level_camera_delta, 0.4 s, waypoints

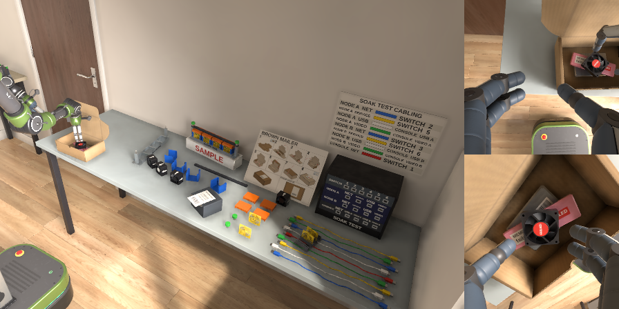R -826 1040 1732, 1 100 1, 34 1 -94, 63, tips 0 -40 145, 12 41 146, -12 39 147. L -1016 918 1744, 27 86 44, 83 2 -55, 38, tips 0 28 146, 12 -28 147, -12 -27 147. Base. Camera 1143, 4 54 84, 100 -7 0

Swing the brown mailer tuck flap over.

R529421447528441480475t500513500i500487500m500487500 L528506560537566515493t500498500i500503500m500502501 B500500500
